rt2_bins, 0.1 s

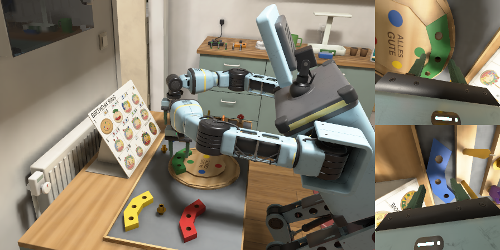R 684 -286 65, 1 1 -100, -100 -8 -1, 62. L 586 -9 65, -1 1 -100, 100 7 -1, 56. Base. Camera 330 1111 781, 18 -88 -45, -98 -21 3

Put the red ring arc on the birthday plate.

0 128 128 128 128 128 128 111 123 140 131 128 128 156 126 128 128 128
